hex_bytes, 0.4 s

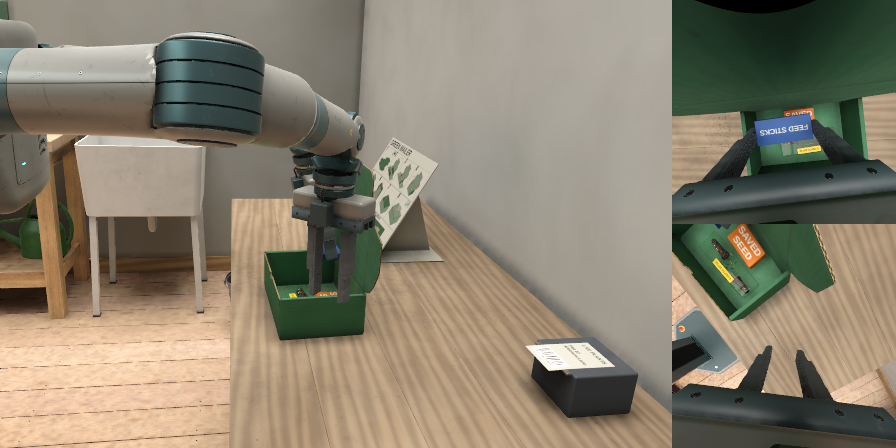R 7 390 874, 0 100 0, 85 0 -52, 44. L -5 412 1160, 20 98 6, 26 0 -97, 99. Base. Camera 542, 1 30 95, 100 -5 0

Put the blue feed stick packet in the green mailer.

7FC803801800800800A7781D91F8317F27F181D3C0800800800
